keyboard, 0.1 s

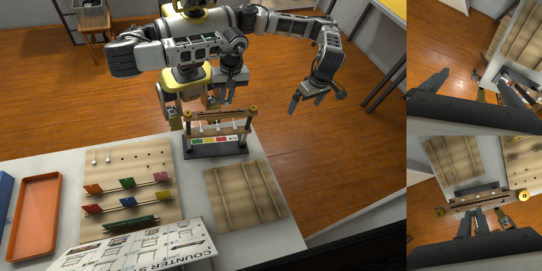R 95 580 544, 1 100 -8, -99 0 -13, 13. L 395 644 578, 0 100 0, -92 0 -39, 110. Base. Camera 898, 2 83 56, 100 -3 0

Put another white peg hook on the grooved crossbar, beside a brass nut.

R> d14 f6 w3 x13
